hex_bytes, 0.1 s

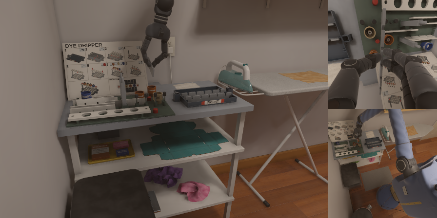R -58 205 1038, -23 97 1, -96 -23 -15, 0, tips 0 -13 176, 15 10 178, -15 11 177. Base. Camera 402, 0 39 92, 100 0 0

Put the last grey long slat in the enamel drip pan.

7EF72481A80883D6CCFFF800800800800800800800800800800800800
